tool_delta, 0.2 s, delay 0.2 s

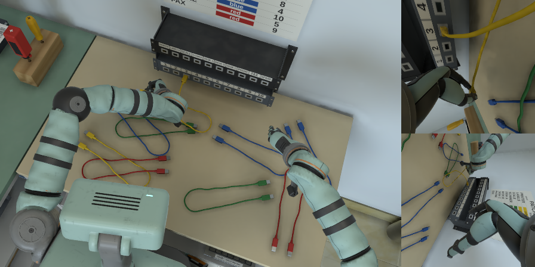R 260 975 443, 43 74 52, -77 0 64, 60, tips 13 -11 103, 13 88 104, 5 37 62. L -143 1145 679, -72 67 18, -25 0 -97, 2, tips 13 -30 104, 13 -52 105, 5 -36 60. Base. Camera 1219, 3 91 42, 100 -3 0

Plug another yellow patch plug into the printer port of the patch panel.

R500501500500500500499t500500500i501501500m500500500 L458498447539502536498t501488496i502512496m500500495 B500500500
